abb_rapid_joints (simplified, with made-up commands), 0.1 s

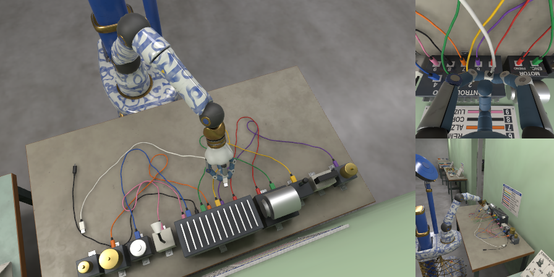R joints -17 24 9 92 -28 37 -17, 631 194 121, 55 0 -84, 41 87 27, 15, tips 0 -8 143, 9 17 140, 18 -10 96. Torso joints 402. Base. Camera 862 32 1086, -37 15 -92, 34 94 2
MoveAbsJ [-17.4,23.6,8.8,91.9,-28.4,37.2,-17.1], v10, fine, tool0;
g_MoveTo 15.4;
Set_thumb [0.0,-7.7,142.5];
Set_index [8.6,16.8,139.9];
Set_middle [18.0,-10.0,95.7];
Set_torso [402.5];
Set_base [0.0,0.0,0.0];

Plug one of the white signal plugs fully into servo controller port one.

MoveAbsJ [-16.5,25.6,9.8,90.6,-30.2,36.5,-23.1], v80, fine, tool0;
g_MoveTo 0.6;
Set_thumb [0.0,9.2,131.0];
Set_index [-2.1,-2.3,129.1];
Set_middle [18.2,-9.9,95.2];
